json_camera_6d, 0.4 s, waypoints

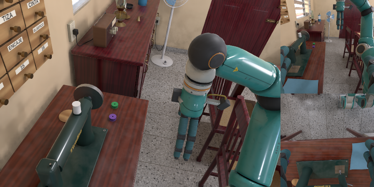R 111 99 553, -8 77 64, -14 62 -77, 126, tips 0 -75 146, 12 74 147, -12 74 147. L -31 341 199, 13 -51 85, 98 19 -3, 126, tips 0 75 145, 12 -74 147, -12 -74 147. Camera 803, 11 -76 -64
{"right": {"position": [0.111, 0.099, 0.553], "rotation": [0.986, 0.155, -0.061, -0.145, 0.623, -0.769], "gripper": 0.126, "thumb": [0.000, -0.075, 0.146], "index": [0.012, 0.074, 0.147], "middle": [-0.012, 0.074, 0.147]}, "left": {"position": [-0.031, 0.341, 0.199], "rotation": [0.145, -0.841, -0.521, 0.981, 0.190, -0.033], "gripper": 0.126, "thumb": [0.000, 0.075, 0.145], "index": [0.012, -0.074, 0.147], "middle": [-0.012, -0.074, 0.147]}}

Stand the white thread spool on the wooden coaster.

{"right": {"position": [0.094, 0.131, 0.583], "rotation": [0.989, 0.124, -0.086, -0.145, 0.622, -0.770], "gripper": 0.126, "thumb": [0.000, -0.075, 0.146], "index": [0.012, 0.074, 0.147], "middle": [-0.012, 0.074, 0.147]}, "left": {"position": [-0.035, 0.371, 0.224], "rotation": [0.144, -0.839, -0.524, 0.981, 0.191, -0.035], "gripper": 0.126, "thumb": [0.000, 0.075, 0.145], "index": [0.012, -0.074, 0.147], "middle": [-0.012, -0.074, 0.147]}}
